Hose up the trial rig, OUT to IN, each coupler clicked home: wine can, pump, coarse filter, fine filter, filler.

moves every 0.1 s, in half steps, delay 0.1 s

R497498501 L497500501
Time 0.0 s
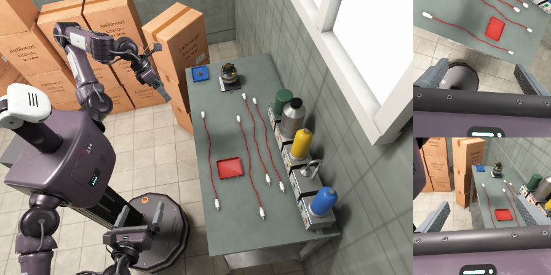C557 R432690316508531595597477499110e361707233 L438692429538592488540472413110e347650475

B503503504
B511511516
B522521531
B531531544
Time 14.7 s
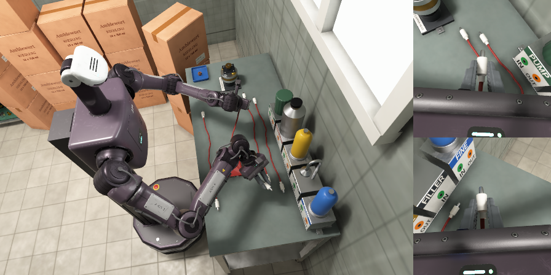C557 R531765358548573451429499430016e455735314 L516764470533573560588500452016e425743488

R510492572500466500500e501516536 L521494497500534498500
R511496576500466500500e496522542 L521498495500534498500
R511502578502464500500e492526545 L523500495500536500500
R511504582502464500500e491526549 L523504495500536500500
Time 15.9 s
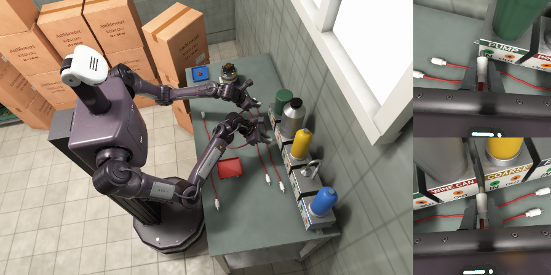C557 R540771416568574499499500400016e450747346 L534771468566573519527500404016e413754480

R510548544500484500500 L517546494498516500500
R509554519500490500500e488502529 L513552496500510500500
R509556505502494500500 L510554497502506498500
R506552499502496500500 L508548497500504498500
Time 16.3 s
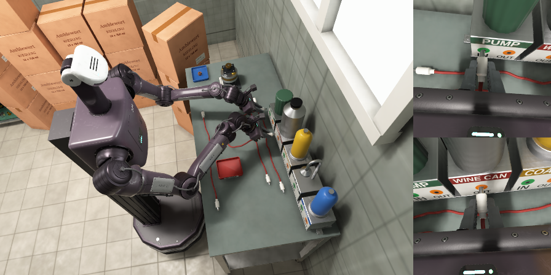C557 R543782428568573508512500401016e448747354 L538782467567573509514500401016e414754480

R505540497500496500500 L506538499
R502520498 L502520498500502500500
hold
R498496498
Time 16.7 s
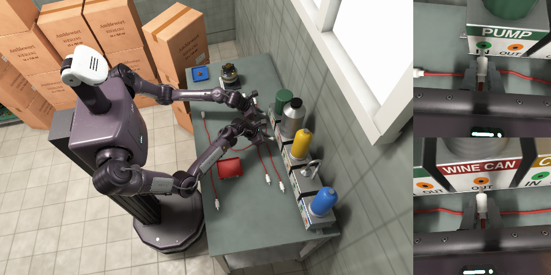C557 R545791428567573510515500401016e447748356 L540791467568573508512500401016e414753481

hold
hold
hold
R499498496 L499498496
R499496496 L497498494
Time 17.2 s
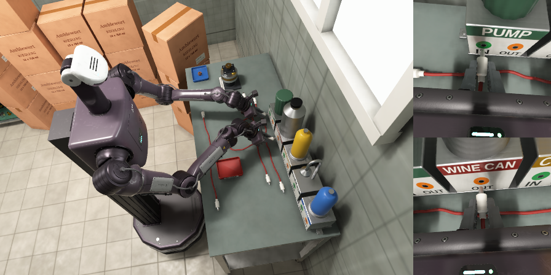C557 R545791428567573510515500401016e447748356 L540791467568573508512500401016e414753481

R499496496 L497498495
hold
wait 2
R502498498 L498498498500498500500
R506496497500502498500 L500496498
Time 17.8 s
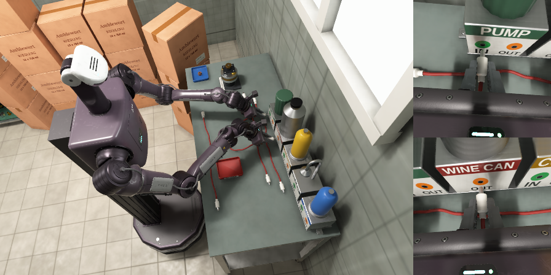C557 R545791428567573510515500401016e447748355 L540791466568573508512500401016e414753481

R508496497 L502496498
R508498499
R510498499 L500496500
R512496500
